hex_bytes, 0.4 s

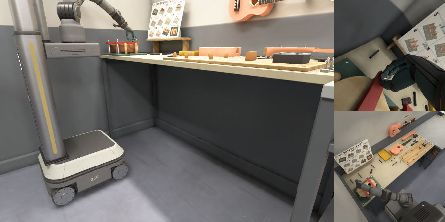R -301 -33 1748, 8 100 -1, 78 -5 62, 14, tips 13 24 104, 21 52 105, 6 51 105. Base. Camera 877, 0 32 95, 100 1 0

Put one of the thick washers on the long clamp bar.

800800800800800800D947EF79581A80F83280C80783680B800800800
